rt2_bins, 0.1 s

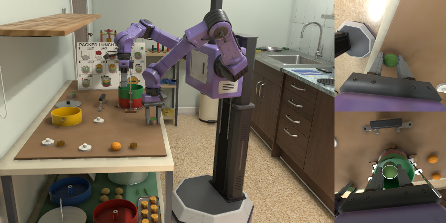R 503 -72 133, 1 0 -100, -26 -97 -1, 38. L 440 204 27, 0 0 -100, 100 0 0, 38. Base. Camera 857 1475 536, -34 -88 -33, -94 35 2

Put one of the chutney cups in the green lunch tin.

0 128 128 121 128 128 128 154 128 128 128 128 128 128 154 128 128 128
